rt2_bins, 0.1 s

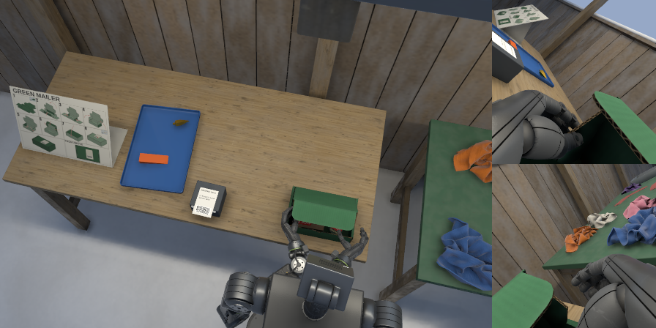R 437 -115 952, 91 25 -32, 27 -96 0, 70, tips 13 -2 105, 18 80 106, 3 81 105, -10 81 102, -23 82 89. L 481 89 934, 96 -27 5, -27 -96 -1, 0, tips 14 -48 101, 19 -61 105, 3 -60 105, -10 -58 102, -23 -57 91. Base. Camera -125 116 2594, 42 11 -90, 20 -98 -2

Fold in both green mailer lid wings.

0 134 133 138 125 124 136 32 128 128 128 128 128 128 128 128 128 128 128 128 128 128 128 128 128 128 128 128 128 255 128 127 127 128 128 128 128 128 128 128 128 128 128 128 128 128 128 128
